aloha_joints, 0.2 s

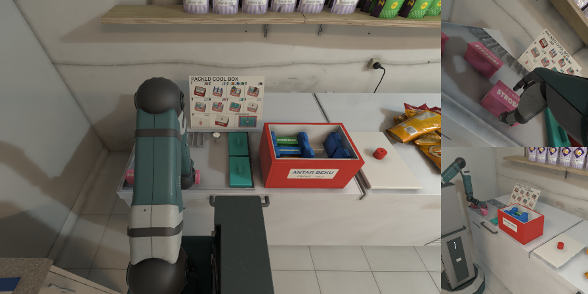R joints 88 47 133 -47 2, 89 -460 61, 3 -17 -98, -1 -99 17, 40, tips 15 9 125, 15 84 126, 6 43 74. Torso joints 755. Base. Head -90 48. Camera -60 94 865, 0 -67 -74, -100 0 0
[1.543, 0.827, 2.313, -0.817, 0.042, 0.41, 0.015, 0.009, 0.125, 0.015, 0.084, 0.126, 0.006, 0.043, 0.074, 0.755, 0.000, 0.000, 0.000, -1.570, 0.839]

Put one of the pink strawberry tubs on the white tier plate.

[1.542, 0.855, 2.301, -0.835, 0.042, 0.42, 0.015, 0.009, 0.125, 0.015, 0.085, 0.126, 0.006, 0.044, 0.074, 0.755, 0.000, 0.000, 0.000, -1.570, 0.839]
